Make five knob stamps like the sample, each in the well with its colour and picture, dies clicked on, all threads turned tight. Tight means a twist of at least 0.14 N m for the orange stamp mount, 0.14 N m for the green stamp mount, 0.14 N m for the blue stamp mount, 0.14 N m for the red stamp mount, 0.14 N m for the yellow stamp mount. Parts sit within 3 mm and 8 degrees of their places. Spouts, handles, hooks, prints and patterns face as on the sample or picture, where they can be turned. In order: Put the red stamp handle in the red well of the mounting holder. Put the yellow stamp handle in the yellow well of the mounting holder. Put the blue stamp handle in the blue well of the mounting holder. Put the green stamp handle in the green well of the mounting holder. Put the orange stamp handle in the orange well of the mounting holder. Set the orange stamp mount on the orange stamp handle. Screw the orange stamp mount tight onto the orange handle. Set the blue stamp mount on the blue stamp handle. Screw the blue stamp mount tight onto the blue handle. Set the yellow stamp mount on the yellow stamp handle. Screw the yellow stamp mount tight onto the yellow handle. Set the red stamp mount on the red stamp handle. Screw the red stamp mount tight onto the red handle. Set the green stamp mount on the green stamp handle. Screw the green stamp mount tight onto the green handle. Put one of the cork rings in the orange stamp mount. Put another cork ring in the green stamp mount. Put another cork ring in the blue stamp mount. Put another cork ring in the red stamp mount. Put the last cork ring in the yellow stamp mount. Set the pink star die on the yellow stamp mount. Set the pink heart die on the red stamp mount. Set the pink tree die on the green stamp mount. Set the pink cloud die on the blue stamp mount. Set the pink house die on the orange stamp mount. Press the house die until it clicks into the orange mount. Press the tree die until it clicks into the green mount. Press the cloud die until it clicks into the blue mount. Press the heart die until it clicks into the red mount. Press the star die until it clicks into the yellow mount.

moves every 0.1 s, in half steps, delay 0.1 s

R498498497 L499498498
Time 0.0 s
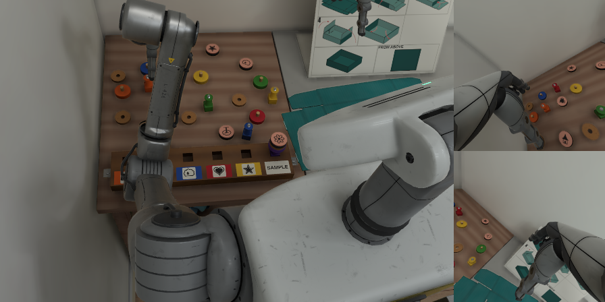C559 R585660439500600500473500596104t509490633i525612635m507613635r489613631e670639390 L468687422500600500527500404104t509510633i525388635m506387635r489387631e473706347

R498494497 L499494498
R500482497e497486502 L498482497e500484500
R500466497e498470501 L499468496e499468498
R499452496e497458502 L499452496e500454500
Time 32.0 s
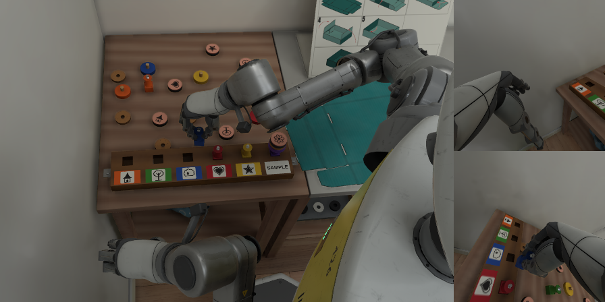C559 R497708379501600500401501515007t517539634i526561635m506563635r489547561e603663408 L475700307497594535600502504104t509510633i525388635m506387635r489387631e518707223

R478530485498482501500t501518493i498492497m500490495
R495524494t501519493i498492497
R500508497500496503500t501519493m500489495
Rt500516495i498493498m500491496
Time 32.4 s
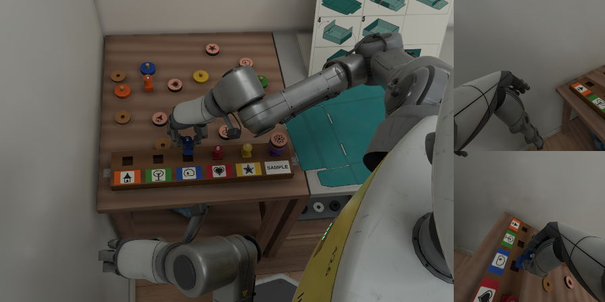C559 R494713377500600500400500507007t517539633i526561635m507563635r489547561e601665407 L475700307497594535600502504104t509510633i525388635m506387635r489387631e518707223

Rt500512496i499495498m500492496
R502502499t500512496
R502518499501494502500t500513496
R502536499502490506500t500513496
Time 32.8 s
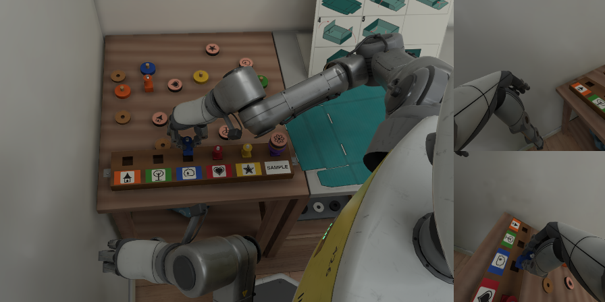C559 R493714377499600500400499505007t517538634i526561635m507563635r489547561e602665407 L475700307497594535600502504104t509510633i525388635m506387635r489387631e518707223

R502536499502492506500t500513496
R502524496t500514495i498494498
R500518497t500514495
R500516497t500514495
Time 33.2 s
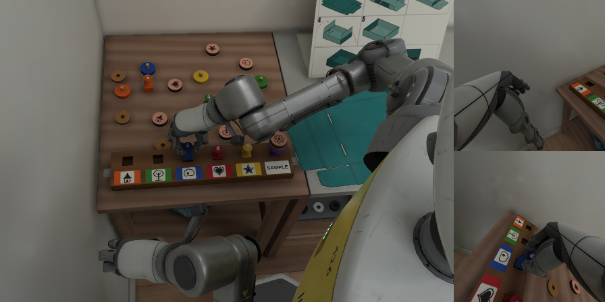C559 R494720377497600501400497501007t517538634i526561635m507563635r489547561e604667405 L475700307497594535600502504104t509510633i525388635m506387635r489387631e518707223

R500520497t500514495m499491496
R500524497t500514495
R502516499t499512496i499494498m499492496
Rt499512496
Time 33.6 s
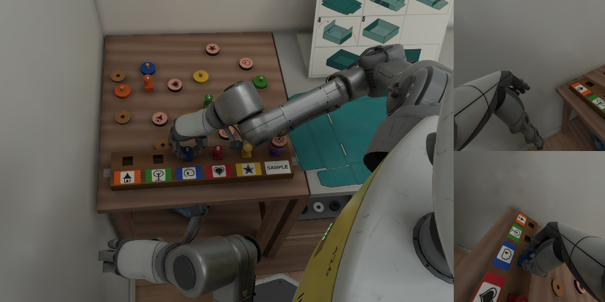C559 R494725377497600501400497501007t517539634i526561635m506563635r489547561e604670403 L475700307497594535600502504104t509510633i525388635m506387635r489387631e518707223

R500498497t499512496
Rt499512496
Rt499512496
Rt499513496
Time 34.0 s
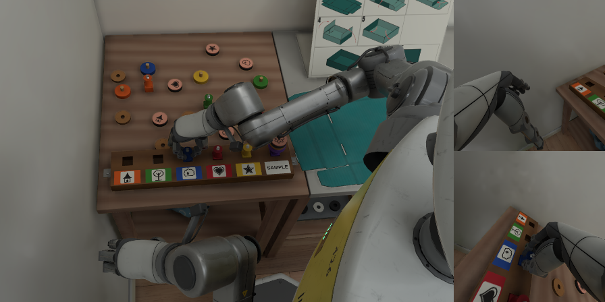C559 R493725377497600501400497501007t517538634i526561635m506563635r489547561e604670403 L475700307497594535600502504104t509510633i525388635m506387635r489387631e518707223

Rt499506498i499497499m500496498
R502496499t500500499i500499500m500499500
Rt500499500i500501500m500501500
R500496497i500501500
R500496497t500499500i500502500m500501500
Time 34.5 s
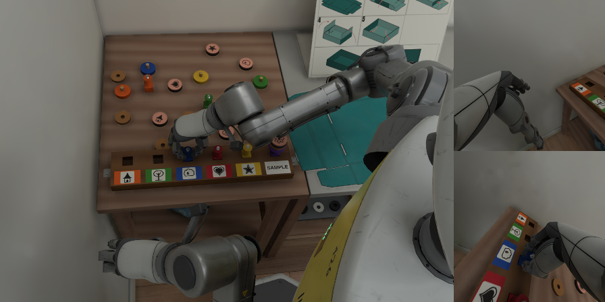C559 R494725377497600501400497501011t516536634i526562635m506564635r489547561e604670403 L475700307497594535600502504104t509510633i525388635m506387635r489387631e518707223

R500494497m500501500
Rt499496500i500506500m500506500
Rt499492500i500510500m500509500r500498505
R502492499t498489500i500512500m500511500r500497507
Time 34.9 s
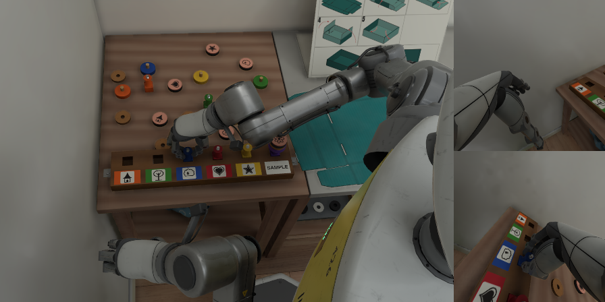C559 R493724377497600501400497501017t516534634i526566635m506568635r489547561e604670403 L475700307497594535600502504104t509510633i525388635m506387635r489387631e518707223

R502484499t498488500i500512500m500511500r500497507
R500474497t499493500r500499506
R500464497
R503462508
